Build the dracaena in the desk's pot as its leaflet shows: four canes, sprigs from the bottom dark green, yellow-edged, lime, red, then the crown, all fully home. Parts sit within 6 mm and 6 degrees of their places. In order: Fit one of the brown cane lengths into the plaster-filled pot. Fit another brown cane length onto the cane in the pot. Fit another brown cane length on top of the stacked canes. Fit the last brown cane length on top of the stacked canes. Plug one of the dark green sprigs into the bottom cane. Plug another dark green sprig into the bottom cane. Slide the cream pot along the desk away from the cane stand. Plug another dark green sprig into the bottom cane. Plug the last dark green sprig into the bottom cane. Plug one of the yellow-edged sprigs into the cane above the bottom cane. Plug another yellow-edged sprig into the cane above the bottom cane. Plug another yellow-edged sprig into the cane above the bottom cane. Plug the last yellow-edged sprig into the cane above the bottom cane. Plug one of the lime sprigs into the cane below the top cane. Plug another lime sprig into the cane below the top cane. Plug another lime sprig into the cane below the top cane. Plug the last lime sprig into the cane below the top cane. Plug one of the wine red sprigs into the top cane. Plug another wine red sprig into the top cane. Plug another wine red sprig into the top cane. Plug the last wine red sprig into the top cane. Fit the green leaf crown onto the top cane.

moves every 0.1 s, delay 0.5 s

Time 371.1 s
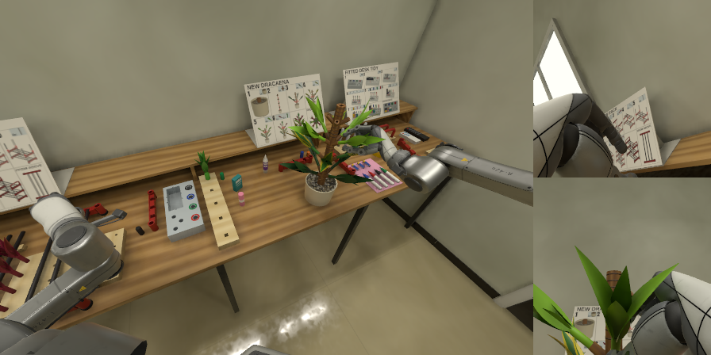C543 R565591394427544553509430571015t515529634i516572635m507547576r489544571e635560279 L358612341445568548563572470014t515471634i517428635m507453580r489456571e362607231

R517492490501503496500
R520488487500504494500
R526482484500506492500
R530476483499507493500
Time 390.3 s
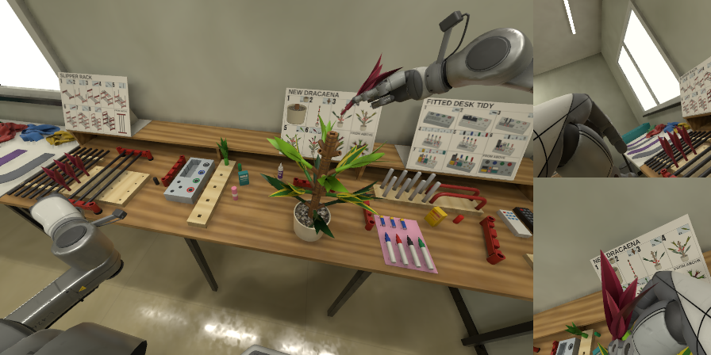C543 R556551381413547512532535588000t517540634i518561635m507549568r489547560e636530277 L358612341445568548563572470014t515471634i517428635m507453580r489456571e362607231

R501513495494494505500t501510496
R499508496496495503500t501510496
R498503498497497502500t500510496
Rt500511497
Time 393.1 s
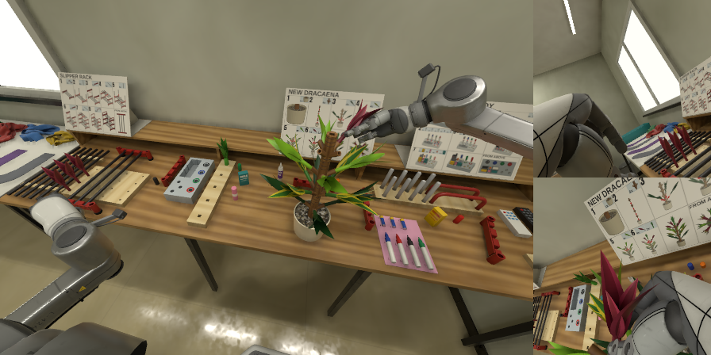C543 R553572373407532481504559581000t517540634i518561635m507549568r489547560e635549282 L358612341445568548563572470014t515471634i517428635m507453580r489456571e362607231

Rt500497500i500503500
Rt499494500i499507500m500499503r500499503
Rt499492500i499509500m500500505r500497506
Ri499506500m500499508r500497507
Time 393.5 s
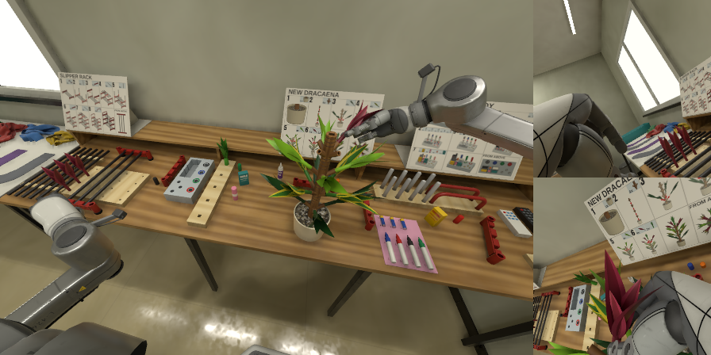C543 R553572373407532481504559581001t516538634i517563635m507549568r489547560e635549282 L358612341445568548563572470014t515471634i517428635m507453580r489456571e362607231

Rr500498507
Rm500501504
R501499499m500500502r500500503
R506499499m500500502
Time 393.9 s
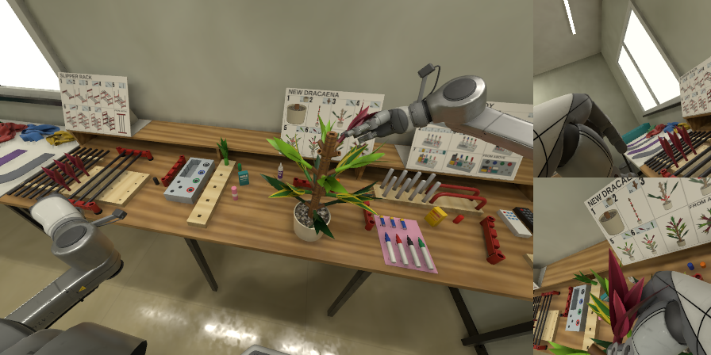C543 R553572373407532481504559581006t516535634i517566635m507548568r489547561e635549282 L358612341445568548563572470014t515471634i517428635m507453580r489456571e362607231

R511498499m500500502
R515497499m500500502e502496497 Le500501501
R516497500m500500502e503496498
R517497500500500499500e501498498
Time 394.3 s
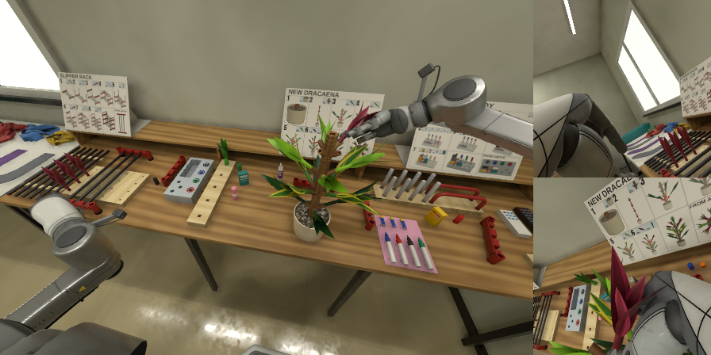C543 R553572373407532481504559581014t515530634i516572636m507547576r489543570e635549282 L358612341445568548563572470014t515471634i517428635m507453580r489456571e362607231

R518496501499501499500
R521494501498501498500
R524492501498502496500
R530488501498503495500
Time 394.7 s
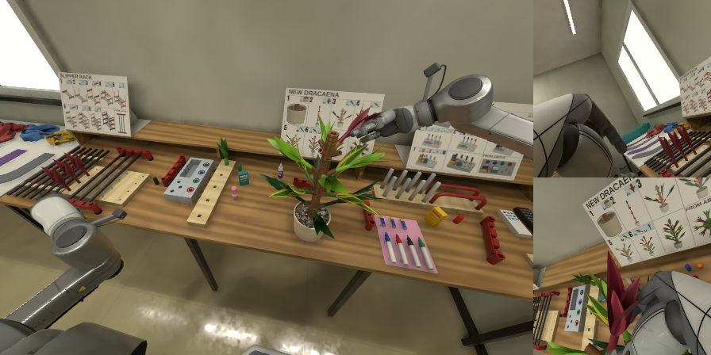C543 R557571373407532481504559581014t515529634i516572636m507547578r489544571e635549280 L358612341445568548563572470014t515471634i517428635m507453580r489456571e362607231

R533483498498503495500
R532476490499504495500
R527469483501505495500
R511466473504504496500
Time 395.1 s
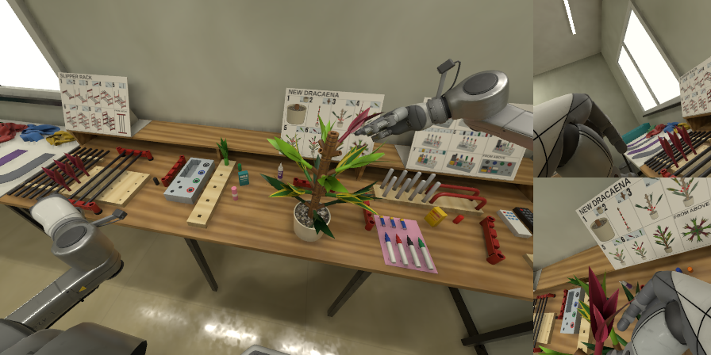C543 R565570374408533482506560580014t515529634i516572636m507547579r489544571e636547279 L358612341445568548563572470014t515471634i517428635m507453580r489456571e362607231

R493467467507503497500
R475473468508502498500e509481472
R463480471508500498500
R457486476507499498500
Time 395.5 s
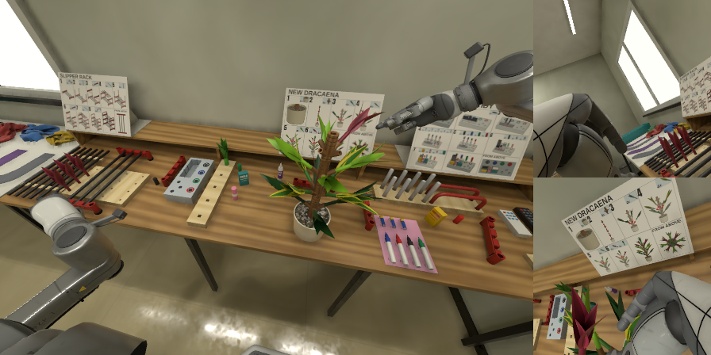C543 R578563373409540486515561578014t515529634i516572636m507547580r489544571e638541275 L358612341445568548563572470014t515471634i517428635m507453580r489456571e362607231

R456490481507499498500
R461491485506499499500
R470491487505500499500
R480493490504500499500
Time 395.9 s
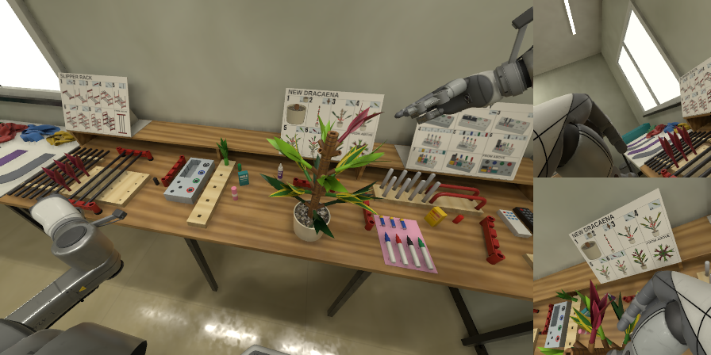C543 R577550362411545495522553582014t515529634i516572636m507547580r489544571e643532262 L358611341445568548563572470014t515471634i517428635m507453580r489456571e361607231

R487495493503500500500
R494497496
hold
hold
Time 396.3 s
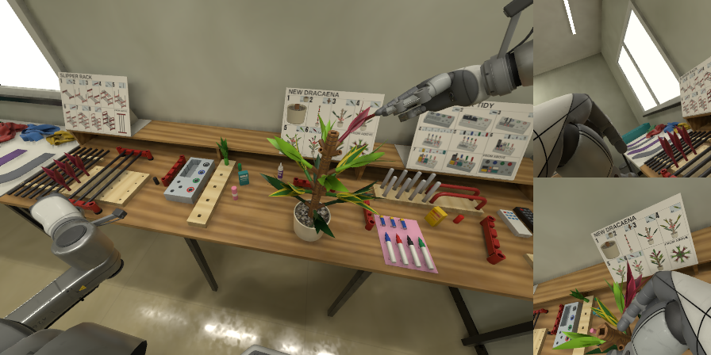C543 R559545354412548499523544587014t515529634i516572636m507547580r489544571e644527259 L358611341445568548563572470014t515471634i517428635m507453580r489456571e362607232

hold
R500499499
hold
R500499500
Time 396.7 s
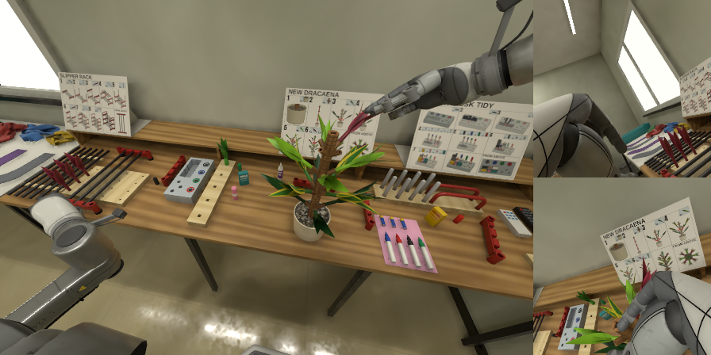C543 R552544351413549501523540589014t515529634i516572636m507547580r489544571e643525260 L358611341445568548563572470014t515471634i517428635m507453580r489456571e362607232

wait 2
R500499498
hold
B500501500
B502505502
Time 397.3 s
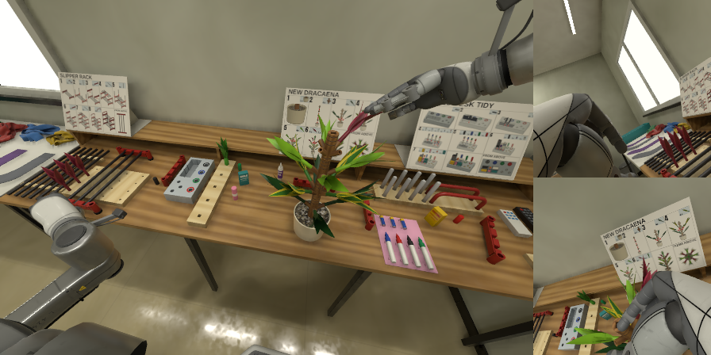C543 R552543351413549501523540589014t515529634i516572636m507547580r489544571e643525260 L358611341445568548563572470014t515471634i517428635m507453580r489456571e362607232

B504512505
B506518507
R496500501500500499500 B508524509
B510530511
B512535514
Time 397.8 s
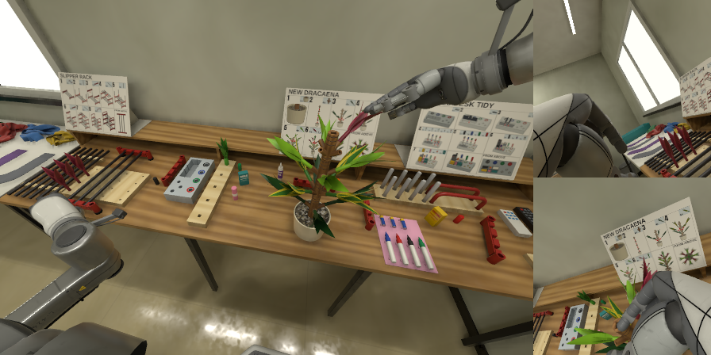C543 R552543351413549501523540589014t515529634i516572636m507547580r489544571e643525260 L358611341445568548563572470014t515471634i517428635m507453580r489456571e362607232

B513540516
B515545518
B516550519
B518554521
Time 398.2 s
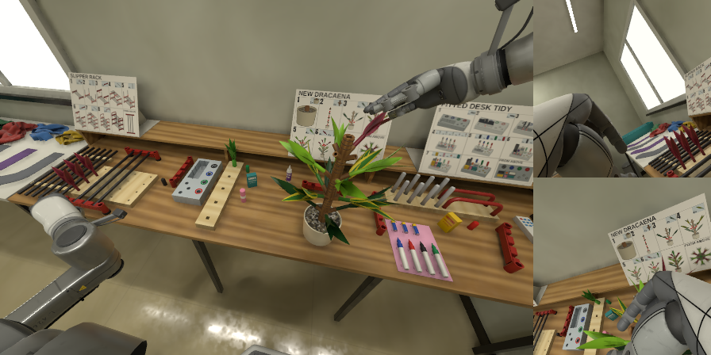C543 R552544352413549501523540589014t515529634i516572636m507547580r489544571e644525259 L358611341445568548563572470014t515471634i517428635m507453580r489456571e363607232

B519558522
B519561524
B520564525
B521566526
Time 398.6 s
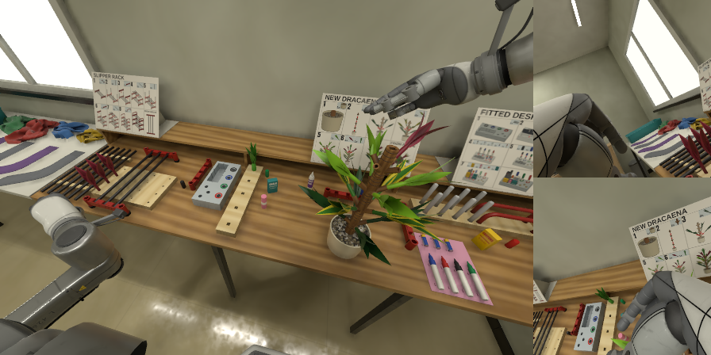C543 R552544352413549501524540589014t515529634i516572636m507547580r489544571e645525258 L358611341445568548563572470014t515471634i517428635m507453580r489456571e364607231

B522568526
B522569527
B522571528
B522571528
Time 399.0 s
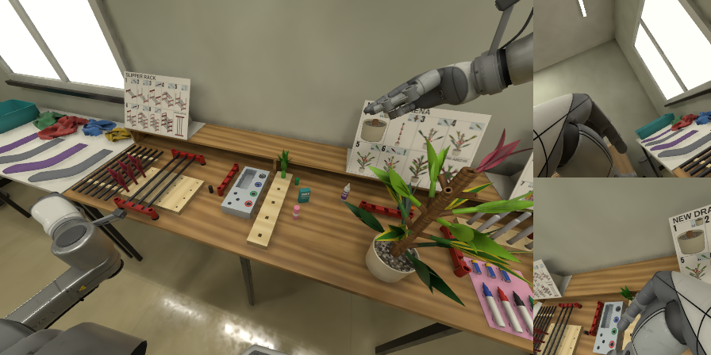C543 R552544351413549501524540589014t515529634i516572636m507547580r489544571e646525256 L358611341445568548563572470014t515471634i517428635m507453580r489456571e365607231

B522571527
B522569527
B522567526
R501499498 B521566526
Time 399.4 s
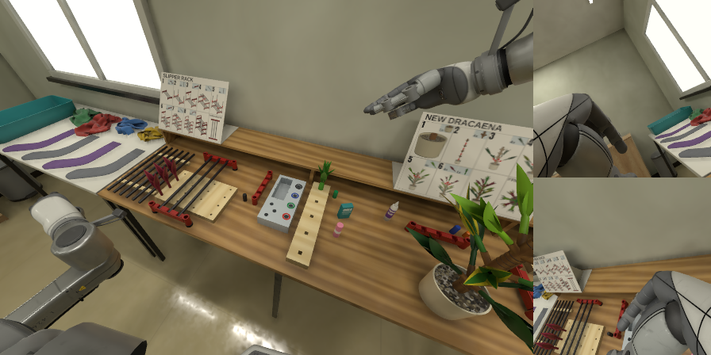C543 R552544351413549501524540589014t515529634i516572636m507547580r489544571e646525256 L358611341445568548563572470014t515471634i517428635m507453580r489456571e365607231

B520564525
B519560524
B519556522
B518553520
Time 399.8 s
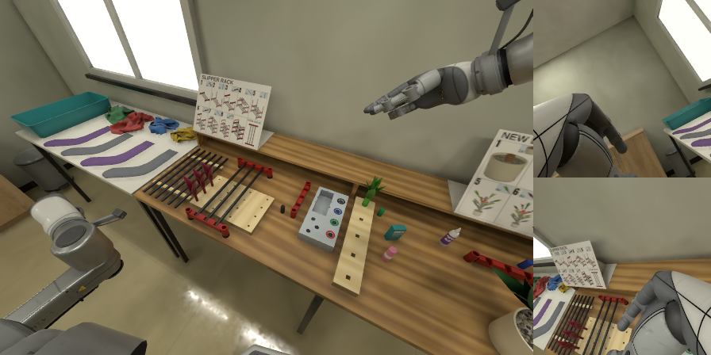C543 R552543351413549501524540589014t515529634i516572636m507547580r489544571e647525256 L359612341445568548563572470014t515471634i517428635m507453580r489456571e365607230

B516549519
B514544517
B513539515
B511534513
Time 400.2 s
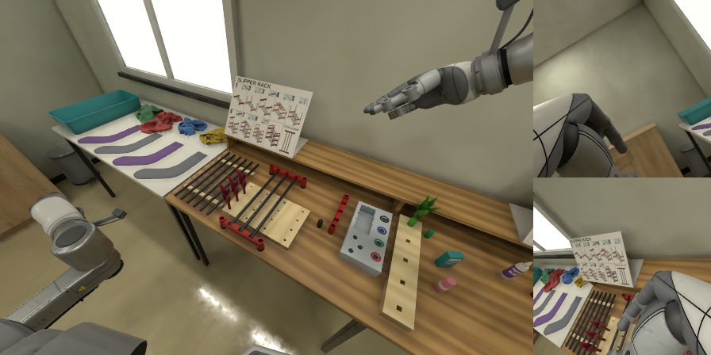C543 R552543351413549501524540589014t515529634i516572636m507547580r489544571e646525256 L359612341445569548563572470014t515471634i517428635m507453580r489456571e365607230

B509528511
B507522509
B505516506
B503510504
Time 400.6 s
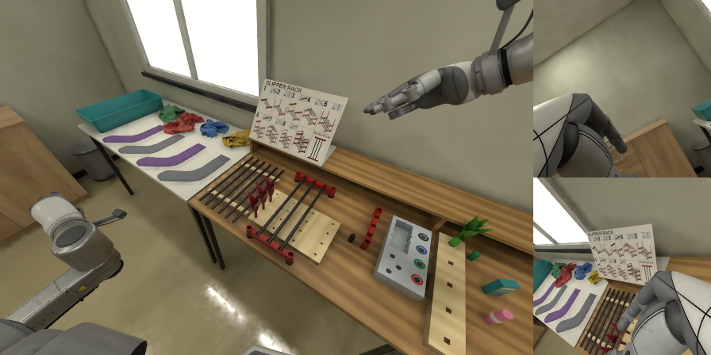C543 R552543351413549501524540589014t515529634i516572636m507547580r489544571e645525257 L359612341445568548563572470014t515471634i517428635m507453580r489456571e364607230

hold
hold
hold
R500505501
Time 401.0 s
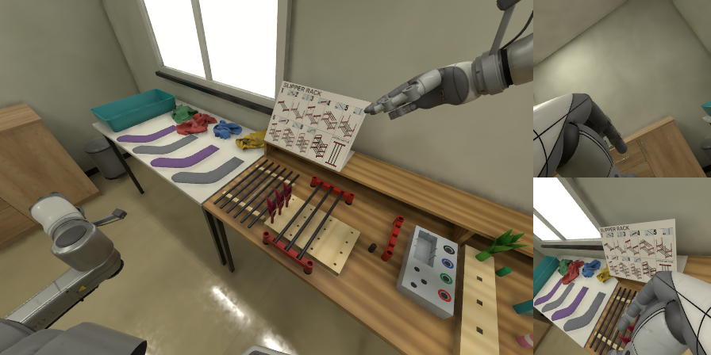C543 R553543351413549501524540589014t515529634i516572636m507547580r489544571e644525258 L359612341445568548563572470014t515471634i517428635m507453580r489456571e363607231

R497513504501499499500
R496522507502499498500
R497530510503499497500
R497539512504498496500
